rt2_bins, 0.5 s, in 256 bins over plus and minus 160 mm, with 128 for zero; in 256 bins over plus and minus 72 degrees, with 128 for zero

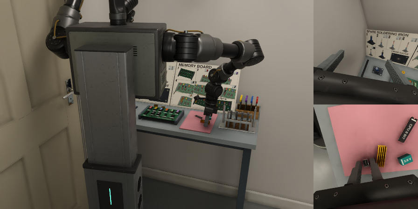R 433 -357 26, 1 14 -99, 100 -8 0, 23. L 553 140 498, 74 31 -60, 5 -91 -41, 110. Base. Camera -1029 -364 749, 90 18 -39, 19 -98 -1

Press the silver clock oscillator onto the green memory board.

0 128 128 127 128 128 127 255 128 128 128 128 128 128 0 128 128 128
